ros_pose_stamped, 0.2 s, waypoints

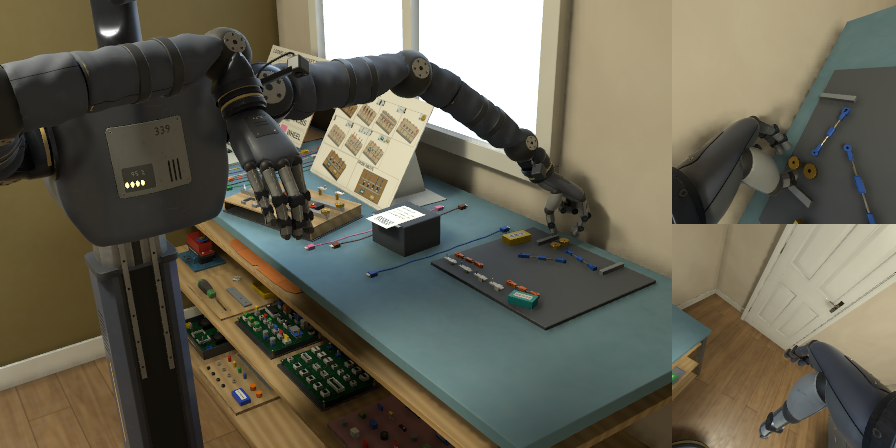R 435 73 1168, 0 0 -100, 100 0 0, 96, tips 15 -12 123, 21 106 124, 4 106 125, -13 107 122, -28 104 102. L 215 876 847, 0 0 -100, -55 -83 0, 30, tips 15 -24 125, 23 -69 125, 6 -69 125, -10 -40 66, -21 -39 60. Base. Camera 1261 -335 1544, -79 47 -40, 53 85 -5
right_pose: {position: {x: 0.4346, y: 0.0727, z: 1.1681}, orientation: {x: -0.707, y: -0.707, z: 0.000, w: 0.000}}
right_gripper: {position: 0.0960}
right_thumb: {thumb_x: 0.0149, thumb_y: -0.0121, thumb_z: 0.1231}
right_index: {index_x: 0.0211, index_y: 0.1057, index_z: 0.1242}
right_middle: {middle_x: 0.0039, middle_y: 0.1063, middle_z: 0.1253}
right_ring: {ring_x: -0.0126, ring_y: 0.1067, ring_z: 0.1216}
right_little: {little_x: -0.0282, little_y: 0.1044, little_z: 0.1022}
left_pose: {position: {x: 0.2154, y: 0.8761, z: 0.8469}, orientation: {x: 0.957, y: -0.289, z: 0.002, w: 0.001}}
left_gripper: {position: 0.0302}
left_thumb: {thumb_x: 0.0150, thumb_y: -0.0240, thumb_z: 0.1246}
left_index: {index_x: 0.0235, index_y: -0.0692, index_z: 0.1255}
left_middle: {middle_x: 0.0063, middle_y: -0.0693, middle_z: 0.1254}
left_ring: {ring_x: -0.0099, ring_y: -0.0404, ring_z: 0.0658}
left_little: {little_x: -0.0213, little_y: -0.0389, little_z: 0.0597}
base: {forward: 0.0000, left: 0.0000, turn_left: 0.000}

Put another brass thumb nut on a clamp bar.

right_pose: {position: {x: 0.4349, y: 0.0727, z: 1.1680}, orientation: {x: -0.707, y: -0.707, z: 0.000, w: 0.000}}
right_thumb: {thumb_x: 0.0149, thumb_y: -0.0120, thumb_z: 0.1231}
left_pose: {position: {x: 0.2155, y: 0.8763, z: 0.8336}, orientation: {x: 0.957, y: -0.289, z: 0.001, w: 0.000}}
left_gripper: {position: 0.0306}
left_thumb: {thumb_x: 0.0151, thumb_y: -0.0238, thumb_z: 0.1247}
left_index: {index_x: 0.0236, index_y: -0.0696, index_z: 0.1256}
left_middle: {middle_x: 0.0062, middle_y: -0.0695, middle_z: 0.1257}
left_little: {little_x: -0.0210, little_y: -0.0389, little_z: 0.0598}
base: {forward: 0.0002, left: 0.0000, turn_left: 0.000}
